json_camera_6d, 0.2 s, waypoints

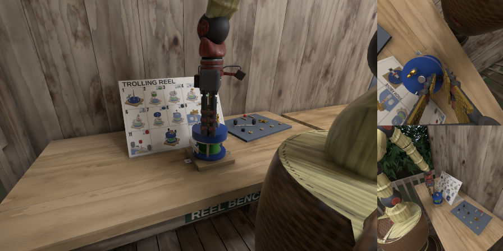R 65 8 556, 0 93 37, -24 36 -90, 23. Camera 361, -1 -93 -38
{"arm": {"position": [0.065, 0.008, 0.556], "rotation": [0.970, 0.085, -0.226, -0.241, 0.362, -0.900], "gripper": 0.023}}

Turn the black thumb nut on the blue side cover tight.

{"arm": {"position": [0.064, 0.009, 0.556], "rotation": [0.989, 0.053, -0.137, -0.147, 0.374, -0.916], "gripper": 0.008}}
